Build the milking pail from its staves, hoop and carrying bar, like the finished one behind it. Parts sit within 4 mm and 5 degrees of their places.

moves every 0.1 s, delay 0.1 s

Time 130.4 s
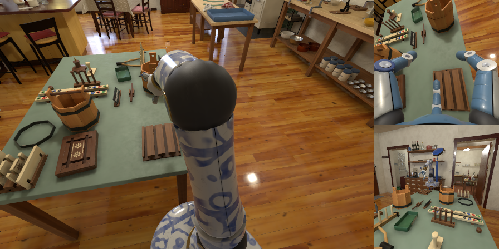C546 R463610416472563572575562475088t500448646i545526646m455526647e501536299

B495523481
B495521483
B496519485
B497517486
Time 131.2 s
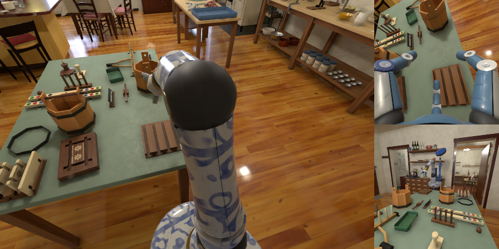C546 R463609416472563573575562475088t500448646i545526646m455526647e500536300

B499504497
hold
B502503500
B504509500
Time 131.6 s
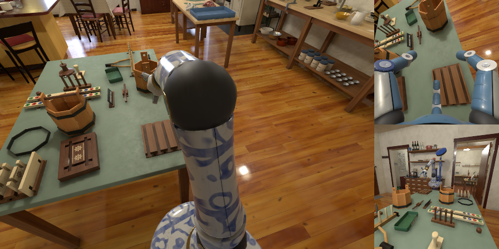C546 R463610416472563572574562475088t500448646i545526646m455526647e500536299

B507516501
B510522502
B513528503
B515534503
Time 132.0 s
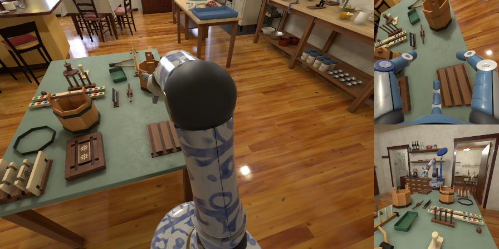C546 R463610416472563572574562475088t500448646i545526646m455526647e500536299

B517539503
B520544503
B522549504
B524554504
